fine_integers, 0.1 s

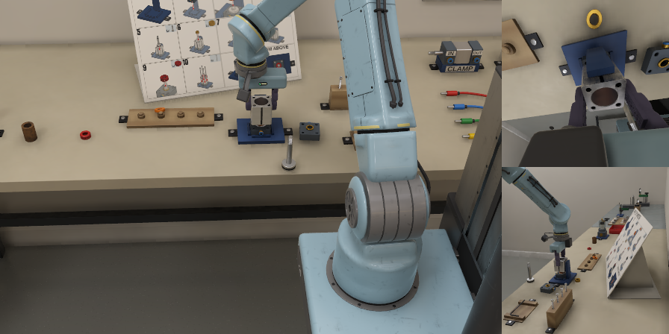R 260 -449 86, 0 0 -100, -100 0 0, 47. Camera 323 706 901, -4 -75 -66, -100 5 1
25975,-44945,8623,-22164,22257,36,4664

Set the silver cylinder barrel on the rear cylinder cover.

26020,-45162,8423,-22172,22263,45,3684
